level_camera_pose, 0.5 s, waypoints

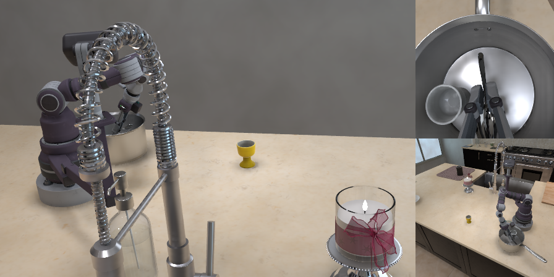R -311 593 1478, -48 85 20, 38 0 93, 4. Camera 671, -4 40 91, 100 9 0
R422648619452585520538500593004

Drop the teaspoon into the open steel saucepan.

R422652619452586520538500593014
